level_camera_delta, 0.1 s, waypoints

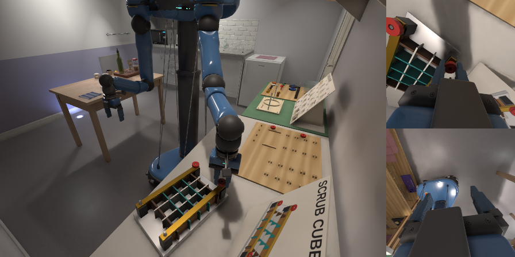R -471 519 963, 0 100 0, -90 0 44, 94. L 107 487 434, 0 100 1, 95 0 -33, 28. Base. Camera 1400, 1 53 85, 100 -1 0

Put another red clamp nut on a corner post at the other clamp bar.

R500500499 L500505499499500500472 B500500500
